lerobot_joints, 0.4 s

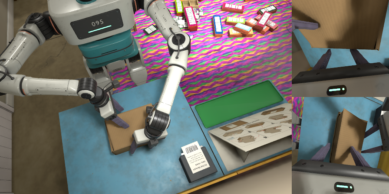R joints 102 29 -106 105 -88 60 -18, 470 -28 115, 17 27 -95, 98 4 19, 86. L joints 87 10 -100 49 -69 64 35, 617 8 58, 6 -38 -92, -1 93 -38, 80. Torso joints 343. Base. Camera 811 48 917, -45 6 -89, 30 95 -9
{"right_j1.pos": 102.1, "right_j2.pos": 29.0, "right_j3.pos": -105.8, "right_j4.pos": 105.2, "right_j5.pos": -88.0, "right_j6.pos": 60.1, "right_j7.pos": -17.9, "right_grip.pos": 68, "left_j1.pos": 86.9, "left_j2.pos": 9.8, "left_j3.pos": -99.9, "left_j4.pos": 48.6, "left_j5.pos": -68.8, "left_j6.pos": 64.1, "left_j7.pos": 34.9, "left_grip.pos": 62, "t1.pos": 343.1, "forward.pos": 0.0, "left.pos": 0.0, "turn_left.pos": 0.0}

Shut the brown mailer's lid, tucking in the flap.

{"right_j1.pos": 100.1, "right_j2.pos": 29.1, "right_j3.pos": -106.9, "right_j4.pos": 106.0, "right_j5.pos": -90.2, "right_j6.pos": 58.7, "right_j7.pos": -16.6, "right_grip.pos": 78, "left_j1.pos": 88.6, "left_j2.pos": 9.2, "left_j3.pos": -98.9, "left_j4.pos": 45.1, "left_j5.pos": -68.0, "left_j6.pos": 67.1, "left_j7.pos": 32.6, "left_grip.pos": 62, "t1.pos": 343.1, "forward.pos": 0.0, "left.pos": 0.0, "turn_left.pos": 0.0}
